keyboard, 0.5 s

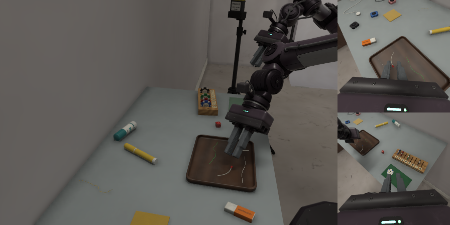R 320 292 1002, -57 74 -35, -53 0 85, 14. L 168 413 607, -46 73 -50, -60 16 78, 16. Camera 462, 0 44 90, 100 0 0

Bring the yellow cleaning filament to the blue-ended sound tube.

L> d3 f10 w3 i1 q20 j12
